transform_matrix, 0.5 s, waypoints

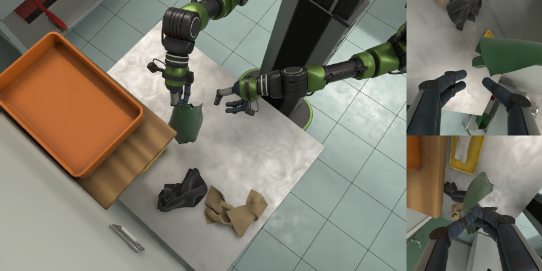R 477 -102 1175, 14 18 -97, -90 -38 -20, 0, tips 0 -6 144, 12 5 147, -12 4 146. L 375 -19 1081, 46 -39 -80, 43 -69 58, 28, tips 0 23 146, 12 -22 146, -12 -22 147. Base. Camera 729 210 2141, -21 -19 -96, -66 75 0
right matrix: 0.406 -0.903 0.140 0.477 -0.907 -0.380 0.179 -0.102 -0.108 -0.199 -0.974 1.175; gripper: 0.000; thumb: 0.000 -0.006 0.144; index: 0.012 0.005 0.147; middle: -0.012 0.004 0.146
left matrix: 0.779 0.427 0.459 0.375 0.608 -0.693 -0.387 -0.019 0.153 0.580 -0.800 1.081; gripper: 0.028; thumb: 0.000 0.023 0.146; index: 0.012 -0.022 0.146; middle: -0.012 -0.022 0.147
base: 0.000 0.000 0.000

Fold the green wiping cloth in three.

right matrix: 0.408 -0.902 0.140 0.477 -0.907 -0.382 0.180 -0.102 -0.108 -0.200 -0.974 1.175; thumb: 0.000 0.017 0.131; index: 0.012 -0.015 0.136; middle: -0.012 -0.014 0.136
left matrix: 0.745 0.241 0.622 0.376 0.442 -0.877 -0.189 -0.039 0.500 0.415 -0.760 1.085
